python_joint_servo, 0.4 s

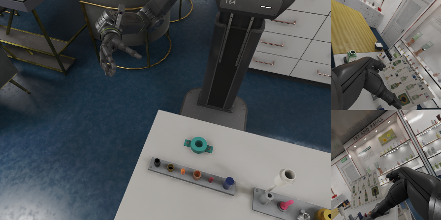R joints -6 31 26 117 93 -46 24, 485 -303 215, 41 89 -19, 89 -35 28, 81, tips 13 -10 103, 18 89 104, 3 90 105, -11 90 102, -24 88 86. L joints 145 60 -121 128 -119 69 -6, 535 213 407, 79 -53 -32, -42 -84 35, 81, tips 13 10 103, 18 -89 104, 3 -89 105, -11 -90 102, -24 -88 86. Torso joints 731. Base. Camera 904 -65 640, -56 -17 -81, -29 96 0
right.servo_j([-0.107, 0.539, 0.462, 2.050, 1.615, -0.800, 0.423])
right.gripper.move(0.081)
right.move_thumb(0.013, -0.010, 0.103)
right.move_index(0.018, 0.089, 0.104)
right.move_middle(0.003, 0.090, 0.105)
right.move_ring(-0.011, 0.090, 0.102)
right.move_little(-0.024, 0.088, 0.086)
left.servo_j([2.526, 1.056, -2.110, 2.231, -2.077, 1.196, -0.110])
left.gripper.move(0.081)
left.move_thumb(0.013, 0.010, 0.103)
left.move_index(0.018, -0.089, 0.104)
left.move_middle(0.003, -0.089, 0.105)
left.move_ring(-0.011, -0.090, 0.102)
left.move_little(-0.024, -0.088, 0.086)
torso.move(0.731)
base.move(0.000, 0.000, 0.000)

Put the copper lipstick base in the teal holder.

right.servo_j([-0.111, 0.538, 0.463, 2.060, 1.610, -0.797, 0.429])
left.servo_j([2.530, 1.066, -2.111, 2.238, -2.077, 1.198, -0.113])
base.move(0.015, -0.031, 0.094)
